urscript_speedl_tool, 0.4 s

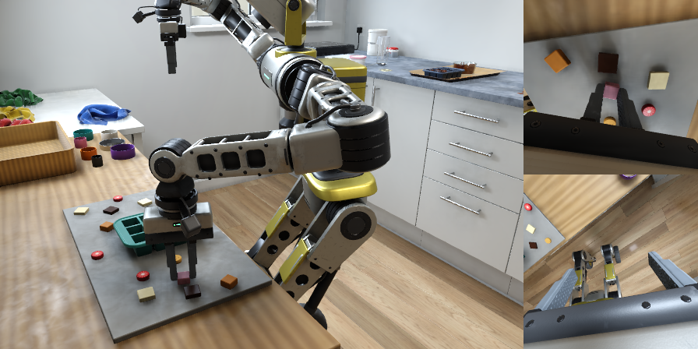R -255 183 1264, 0 100 0, -16 0 99, 110. L -142 449 647, 0 100 0, -98 0 -19, 22. Base. Camera 480, 0 38 93, 100 1 0

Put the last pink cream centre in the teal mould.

speedl(in_tool([0.000, 0.000, 0.000, 0.00, 0.00, 0.00]), a=5) # right
rq_move(0) # right
speedl(in_tool([-0.012, 0.001, -0.059, 0.00, 0.00, -0.07]), a=5) # left
rq_move(209) # left
set_base([0.000, 0.000, 0.000])
